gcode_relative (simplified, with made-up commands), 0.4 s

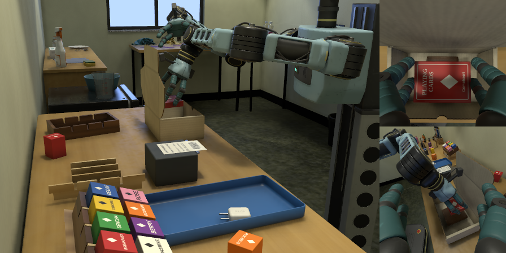R 545 -141 1111, -3 95 -31, 99 -2 -14, 112, tips 19 -66 131, 19 66 131, -19 66 131, -19 -66 131. L 579 3 925, 44 14 -89, 31 -95 0, 83, tips 19 50 131, 19 -49 131, -19 -51 131, -19 51 131. Base. Camera 518 1327 1234, -1 -95 -30, -100 1 1

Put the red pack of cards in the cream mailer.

T2 G91 G1 X-0.1 Y0.3 Z-60.4 A0.0 B0.0 C0.0 S82.5
T2 M100 (middle) 0.0 2.0 0.1
T2 M100 (ring) 0.0 -1.1 -0.8
